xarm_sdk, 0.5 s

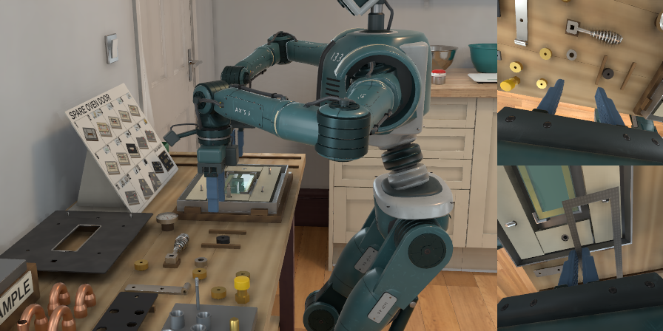R 380 -191 86, 0 -1 -100, 100 -8 1, 9. L 373 336 128, 0 0 -100, -8 -100 0, 53. Base. Camera 213 1561 558, 7 -96 -28, -100 -7 -2
right.set_servo_cartesian([380.0, -191.4, 86.5, 179.7, 0.4, 85.7])
right.set_gripper_position(69)
left.set_servo_cartesian([373.3, 336.5, 127.6, 179.8, -0.3, -4.4])
left.set_gripper_position(410)
base.move(0.0, 0.0, 0.0)

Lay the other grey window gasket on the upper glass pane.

right.set_servo_cartesian([341.8, -56.5, 93.7, 179.8, 0.1, 85.7])
right.set_gripper_position(0)
left.set_servo_cartesian([373.7, 336.8, 127.4, 179.8, -0.3, -4.4])
base.move(-0.2, -0.1, 0.0)
